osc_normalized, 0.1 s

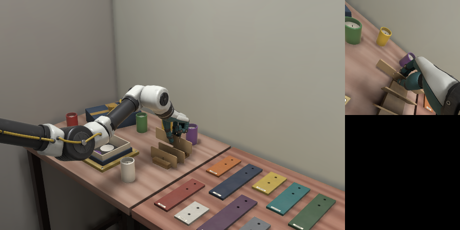R 624 -570 57, 0 0 -100, 89 -46 0, 0, tips 15 40 125, 23 55 125, 7 54 126, -10 40 62, -21 40 56. Base. Camera -662 -854 758, 89 20 -42, 22 -98 0

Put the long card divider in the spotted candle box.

[-0.016, 0.055, 0.104, 0.000, 0.000, 0.000, 1.00, 0.000, 0.000, 0.000, 0.000, 0.000, 0.000, 0.000, 0.000, 0.000, 0.000, 0.000, 0.000, 0.000, 0.000, 0.000, 0.000, 0.000, 0.000]
